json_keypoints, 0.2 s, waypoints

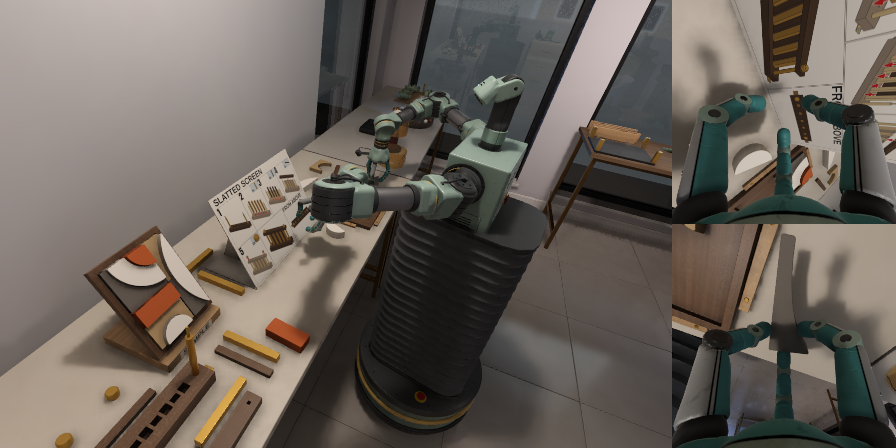R 456 -193 81, 0 0 -100, 13 -99 0, 34, tips 0 -24 146, 22 13 147, -22 12 147. L 460 297 115, 57 11 -82, 73 39 56, 47, tips 0 31 146, 27 -16 146, -27 -16 146. Base. Camera -120 1146 827, 40 -72 -57, -83 -54 11
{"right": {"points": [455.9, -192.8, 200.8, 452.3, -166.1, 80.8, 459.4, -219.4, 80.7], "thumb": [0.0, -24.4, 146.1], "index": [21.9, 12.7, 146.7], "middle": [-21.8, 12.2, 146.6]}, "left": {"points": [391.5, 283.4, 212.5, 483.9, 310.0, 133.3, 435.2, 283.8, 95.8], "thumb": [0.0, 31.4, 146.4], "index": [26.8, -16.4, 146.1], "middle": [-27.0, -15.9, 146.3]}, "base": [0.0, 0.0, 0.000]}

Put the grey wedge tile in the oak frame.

{"right": {"points": [420.8, -133.1, 201.0, 421.2, -114.2, 80.9, 420.5, -153.1, 81.1], "thumb": [0.0, -18.9, 144.2], "index": [13.5, 8.0, 143.6], "middle": [-13.8, 8.1, 143.7]}, "left": {"points": [391.8, 283.7, 212.2, 484.2, 310.4, 133.1, 435.5, 284.1, 95.6], "thumb": [0.0, 30.9, 146.3], "index": [26.8, -16.3, 146.2], "middle": [-26.5, -15.6, 145.9]}, "base": [0.1, 0.0, 0.000]}
